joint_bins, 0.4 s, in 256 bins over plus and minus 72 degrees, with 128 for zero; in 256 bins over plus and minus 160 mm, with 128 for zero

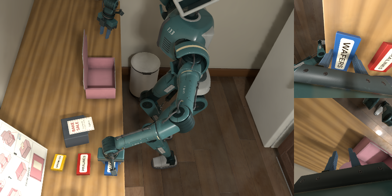R joints 116 48 -118 117 93 -71 20, 439 -197 171, 18 0 -98, -71 69 -13, 34. L joints 94 78 -121 77 109 -66 -103, 392 526 17, -3 -19 -98, 100 -8 -2, 58. Torso joints 382. Base. Camera 391 1154 1227, -12 -64 -76, -99 7 10

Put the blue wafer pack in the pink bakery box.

128 128 128 128 128 128 128 80 133 131 131 131 124 120 130 102 128 128 128 128
